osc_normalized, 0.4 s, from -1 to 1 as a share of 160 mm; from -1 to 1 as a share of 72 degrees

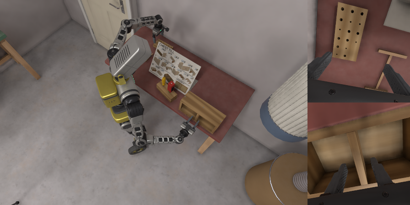R 477 -321 84, 88 48 0, -48 88 0, 50. L 497 503 157, 0 0 -100, -85 -52 0, 110. Base. Camera -4 -742 1580, 14 41 -90, 93 -36 -2

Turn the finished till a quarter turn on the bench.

[0.038, 0.011, -0.001, 0.000, 0.000, 0.000, 0.09, 0.000, 0.000, 0.000, 0.000, 0.000, 0.000, -1.00, 0.000, 0.000, 0.000]
